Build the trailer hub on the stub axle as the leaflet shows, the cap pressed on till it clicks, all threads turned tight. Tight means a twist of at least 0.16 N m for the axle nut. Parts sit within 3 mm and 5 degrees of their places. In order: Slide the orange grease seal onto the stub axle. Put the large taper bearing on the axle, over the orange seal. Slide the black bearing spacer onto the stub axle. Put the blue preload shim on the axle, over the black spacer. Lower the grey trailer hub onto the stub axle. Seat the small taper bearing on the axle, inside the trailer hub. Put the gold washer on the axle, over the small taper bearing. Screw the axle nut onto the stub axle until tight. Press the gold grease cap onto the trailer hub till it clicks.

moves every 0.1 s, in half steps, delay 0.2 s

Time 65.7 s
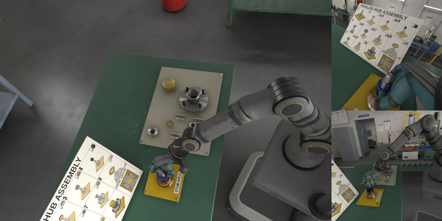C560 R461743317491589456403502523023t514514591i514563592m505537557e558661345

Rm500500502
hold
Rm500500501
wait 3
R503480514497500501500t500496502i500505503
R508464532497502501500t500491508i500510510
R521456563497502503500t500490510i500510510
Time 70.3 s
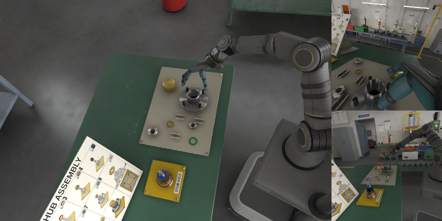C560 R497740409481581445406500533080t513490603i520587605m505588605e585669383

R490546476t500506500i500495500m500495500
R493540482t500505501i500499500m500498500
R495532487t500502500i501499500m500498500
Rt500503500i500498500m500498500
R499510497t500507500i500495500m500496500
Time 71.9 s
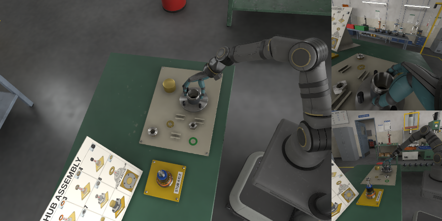C560 R495750404481581445406500533054t513505605i520572605m505571605e584672386

Rt501529496i499486499m500487498
Rt504546486i498476496m499478494
Rt505551480i498473494m499475491
Rt505551478i498471493m499473490
hold
Rm500473491
Rt506551478
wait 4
R500490500
R498478499
R498456495
R495436487
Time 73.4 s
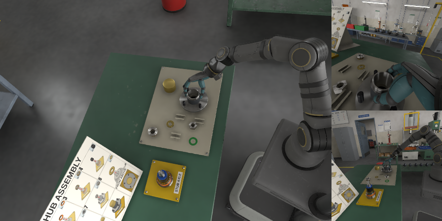C560 R495750404481581445406500533049t513508605i520570605m504570605e584672385

R485426454
R472422423
R460430394
R454436378
R455442372
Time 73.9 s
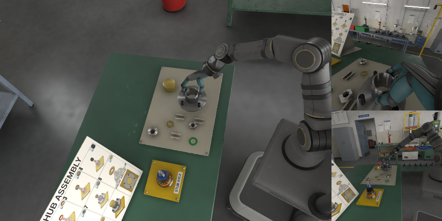C560 R492739397481581445406500533049t509508604i520570606m504570605e584664377

R453444371t511551478
R455446372
R455446372
R455446372500498500500
R453444371
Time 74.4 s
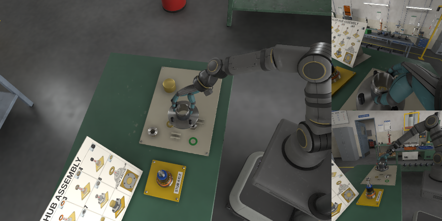C560 R482729372481581445406500533049t511508605i520570606m504570605e581657363

R453444371
R452444373
R454446374499500502500
R454452374
R455464376
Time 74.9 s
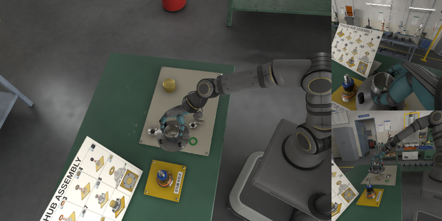C560 R472720346482582445405500532049t511508605i520570606m504570605e578654353

R457478386
R465492404
R473498425t510551478
R485500454
Ri497471493
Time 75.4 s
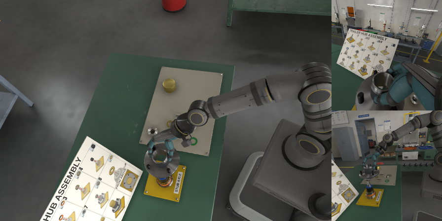C560 R463716323482581445405500532049t512508605i520570605m504570605e571655347

hold
hold
hold
Rt504552478m501475491
hold
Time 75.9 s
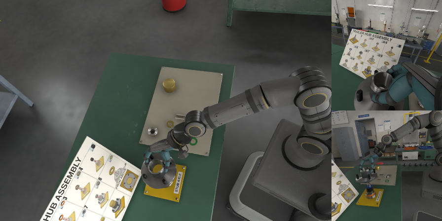C560 R461717318481581445405500532049t516508605i519570605m504568605e570655347

hold
R504490506
hold
hold
hold
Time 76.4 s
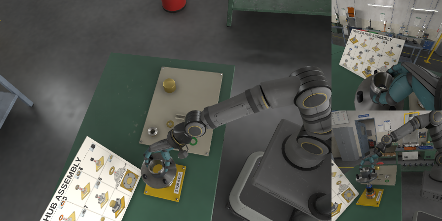C560 R461717318481581445405500532049t514508605i520570605m505569605e570655347

hold
hold
Rt505552478
hold
hold
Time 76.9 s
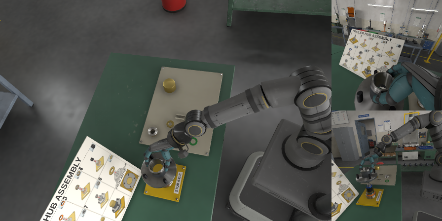C560 R462717318481581445405500532049t514508605i520570605m505569605e570655347

R502500505499496502500
R502512505499494502500
R502530505499494502500
R502542505
R503550503
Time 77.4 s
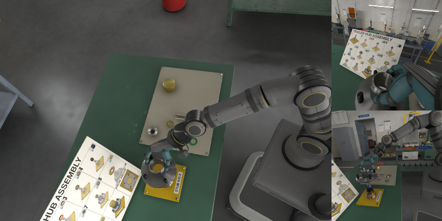C560 R462718319482581445405499530049t513508605i520570606m505569605e569656348

R502552505
R503554503
R503552503
R503548503
R503540503
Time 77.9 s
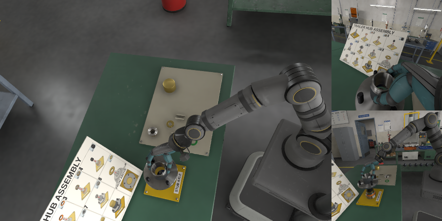C560 R461730319482581444404499529049t512508605i520570606m505569605e564659353

R503530503
R503524503
R503522503
R503520503
R503520503
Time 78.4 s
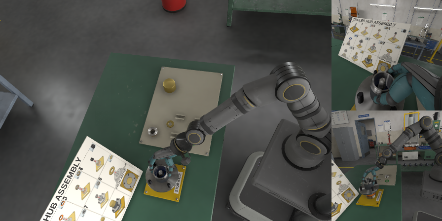C560 R462739319482581444404499529049t512508605i520570606m505569605e561662356

R503518503
R503510503
hold
hold
hold
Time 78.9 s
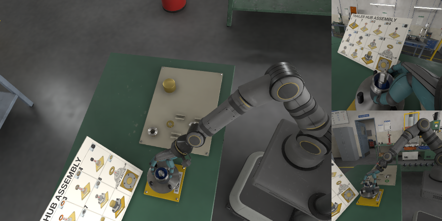C560 R462743319482581444404499529049t513508605i520570606m505569605e559664358

R502500501t502529494i498485498m500486497
R502496501t499500500i500499500m500499500
Rt500499500i500501500m500501500
Rt500499500i500501500m500501500
Rt500499500i500502500m500502500
Rt500499500i500502500m500502500
Rt500493499i500509500m500508500
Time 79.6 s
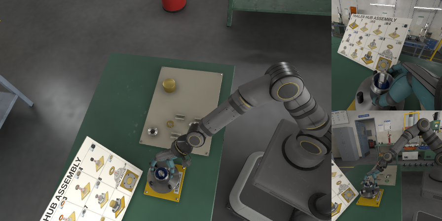C560 R462743319482581444404499529055t513504605i520573606m505572605e559664358

Rt500491499i500512500m500512500
Rt500494500i500509500m500509500
Rt500499500i500502499m500503499
Ri500497500m500498500
Rt500502500i500496500m500497500
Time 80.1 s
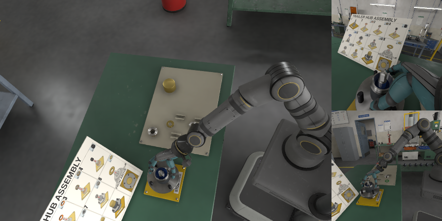C560 R462743319482581444404499529074t513497604i520584606m505583605e559664358

R499500502i500497500
hold
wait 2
R504482517500502500500t500505500i500498500m500497500
R504468536503504499500t500507500i500496500m500495500
R501466570503510499500i500496500
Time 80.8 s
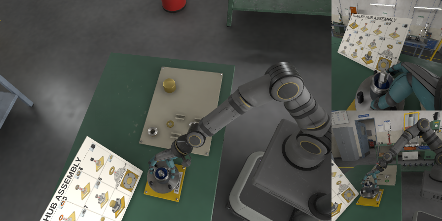C560 R462743319482581444404499529067t513500604i520579606m505579605e559664358

R493478599503512499500i500496500m500495500
R485496622503516499500t500502500i500501500m500499500
R479508632503516497500t500513500i500495500m500495499
R477514636503518497500t500501501i500498500m500499500
R476518638503518497500t500498500i500498500
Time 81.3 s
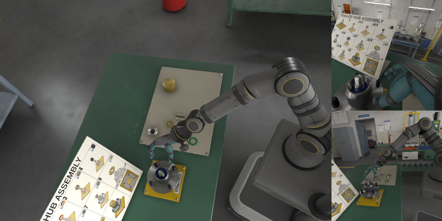C560 R460739337478582447407499537053t513508604i520575606m505573605e563663362

R475518640503518497500
R474520637503518497500
R475524631505518498500
R476530614505516498500
R479538576503514499500
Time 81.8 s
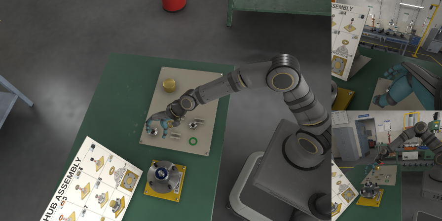C560 R455743364474584452412500548054t513506604i520573606m505573605e560668369

R484542539503510499500
R489532511
hold
R497506501
hold
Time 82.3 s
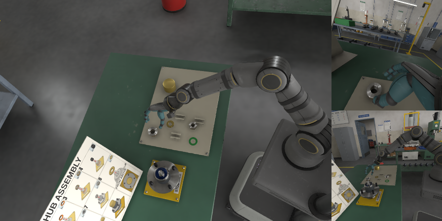C560 R452750374472585455416500554054t513506604i520573606m505573605e556673371

hold
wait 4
R495514491
R490530483
R488540477
R489538480
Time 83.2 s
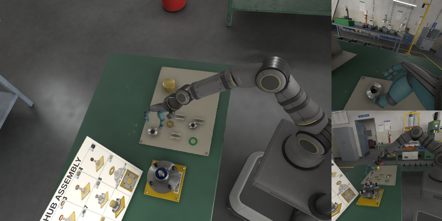C560 R451751373472585455416500554054t513506604i520573606m505573605e555675371

R491532485
R495526491
R497518497
hold
hold
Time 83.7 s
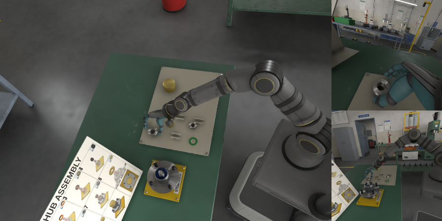C560 R449758370472585455416500554054t513506604i520573606m505573605e552678371

hold
Rt500503500i500498500m500497500
Rt500509500i500493500m500492500
Rt500512500i500489500m500488500
Rt500501500i500499500m500498500
Rt500505499i500499499m500498499
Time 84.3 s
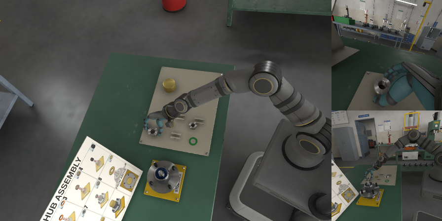C560 R449759370472585455416500554044t513511604i520568606m505568606e551678371

Rt501510498i500497499m500496498
Rt501515498i499493499m500493498
hold
Ri499493499m500493499
hold
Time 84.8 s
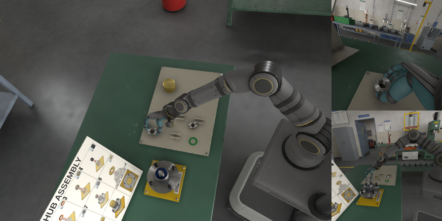C560 R449759370472585455416500554036t513516604i520565605m505564605e551678371

hold
R500490500
R500478500
R500460500500498500500
R502442501500496500500
R503418499500492500500
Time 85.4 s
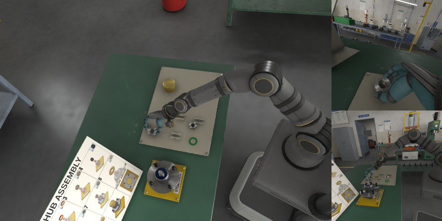C560 R449756370472585456416500554036t513516604i520565605m505564605e552677370

R503398493500490500500
R508394466500486500500
R515402439500482500500
R522422407500480500500
R527442390500480500500
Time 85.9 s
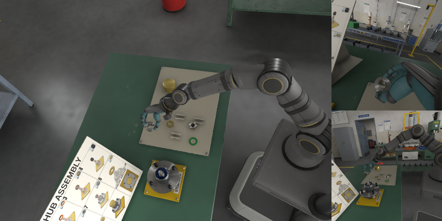C560 R450739366475585454412500547036t513516604i520565605m505564605e557669366

R530456378500480500500
R532464374500480500500
R533466373498480499500t500513497
R532468374498480499500
R532470379498482499500
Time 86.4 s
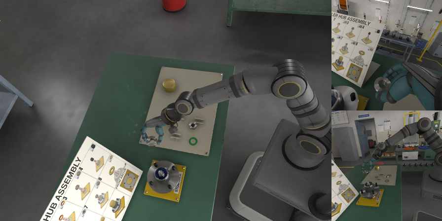C560 R456729342481585451406500535036t513516604i520565605m505564605e562661357

R528478388500482500500
R524492408500486500500
R518506432500490500500
R510510461
hold
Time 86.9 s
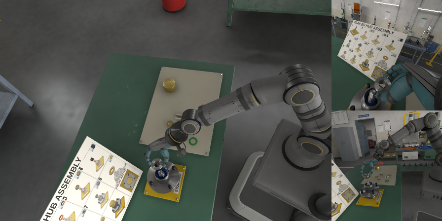C560 R461726321487585449403500525036t512516604i520565605m505564605e565658350

hold
R502500501
hold
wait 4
R501506503502500496500
R504514502502500494500
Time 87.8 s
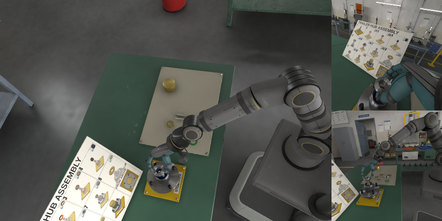C560 R461727318487585449403500524036t512516604i520565605m505564605e565658349

R504524502
R503530503
R501534503
R501532503
R502522501
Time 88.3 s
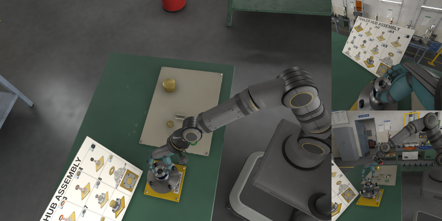C560 R462732318490586450403502524036t512516604i520565605m505564605e563659349

R502512501
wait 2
Rt501510499i500495500m500495499
Rt500503500i500498500m500498500
Rt500499500i500501500m500501500
Rt500499500i500501500m500501500
Rt500498500i500502500m500502500
R499500502t500498500i500502500m500502500
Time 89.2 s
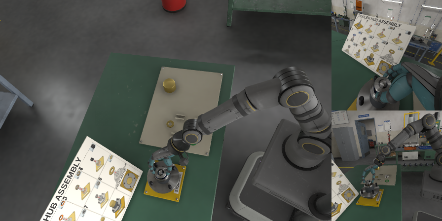C560 R462735318490586450403502524040t513514604i520567605m505566605e562660350

Rt500498500i500502500m500503500
Rt500498500m500502500
Rt500498500i500499500
R500494500507500499500i500499500
R498488499514500497500
R499480497523500497500t500499500
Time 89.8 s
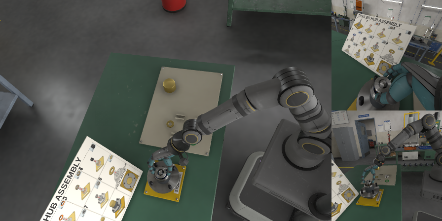C560 R462735318490586450403502524044t512511604i520568605m505568605e562660350

R499476497525500498500
R499476497525500498500
R498480499520500498500i500501500
R498486499
hold
